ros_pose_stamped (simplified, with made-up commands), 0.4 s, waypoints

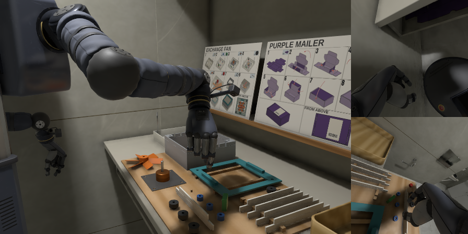R 161 -577 923, 0 1 -100, -81 -58 -1, 13, tips 15 27 124, 15 66 125, 6 43 74, -10 40 66, -22 39 60. L 154 129 737, -40 4 -91, -92 -3 40, 10, tips 15 -29 125, 15 -64 125, 6 -44 74, -10 -40 66, -22 -39 60. Base. Camera -427 -875 1189, 81 54 -22, 55 -83 -3
right_pose: {position: {x: 0.1611, y: -0.5770, z: 0.9232}, orientation: {x: -0.890, y: 0.456, z: 0.002, w: 0.005}}
right_gripper: {position: 0.0128}
right_thumb: {thumb_x: 0.0150, thumb_y: 0.0270, thumb_z: 0.1241}
right_index: {index_x: 0.0155, index_y: 0.0660, index_z: 0.1251}
right_middle: {middle_x: 0.0064, middle_y: 0.0435, middle_z: 0.0743}
right_ring: {ring_x: -0.0097, ring_y: 0.0402, ring_z: 0.0663}
right_little: {little_x: -0.0216, little_y: 0.0392, little_z: 0.0599}
left_pose: {position: {x: 0.1541, y: 0.1293, z: 0.7373}, orientation: {x: 0.700, y: -0.684, z: -0.161, w: 0.130}}
left_gripper: {position: 0.0102}
left_thumb: {thumb_x: 0.0148, thumb_y: -0.0288, thumb_z: 0.1245}
left_index: {index_x: 0.0153, index_y: -0.0644, index_z: 0.1252}
left_middle: {middle_x: 0.0064, middle_y: -0.0436, middle_z: 0.0742}
left_ring: {ring_x: -0.0099, ring_y: -0.0399, ring_z: 0.0662}
left_little: {little_x: -0.0216, little_y: -0.0391, little_z: 0.0599}
base: {forward: 0.0000, left: 0.0000, turn_left: 0.000}

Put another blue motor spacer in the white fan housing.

right_pose: {position: {x: 0.1376, y: -0.5959, z: 0.8578}, orientation: {x: -0.856, y: 0.517, z: -0.001, w: -0.001}}
right_gripper: {position: 0.0131}
right_thumb: {thumb_x: 0.0151, thumb_y: 0.0267, thumb_z: 0.1242}
right_index: {index_x: 0.0154, index_y: 0.0662, index_z: 0.1251}
right_middle: {middle_x: 0.0064, middle_y: 0.0439, middle_z: 0.0743}
right_ring: {ring_x: -0.0106, ring_y: 0.0401, ring_z: 0.0661}
right_little: {little_x: -0.0214, little_y: 0.0392, little_z: 0.0600}
left_pose: {position: {x: 0.1547, y: 0.1295, z: 0.7370}, orientation: {x: 0.700, y: -0.684, z: -0.161, w: 0.130}}
left_gripper: {position: 0.0101}
left_thumb: {thumb_x: 0.0147, thumb_y: -0.0289, thumb_z: 0.1245}
left_index: {index_x: 0.0145, index_y: -0.0649, index_z: 0.1257}
left_middle: {middle_x: 0.0063, middle_y: -0.0435, middle_z: 0.0735}
left_ring: {ring_x: -0.0099, ring_y: -0.0399, ring_z: 0.0663}
left_little: {little_x: -0.0214, little_y: -0.0391, little_z: 0.0600}
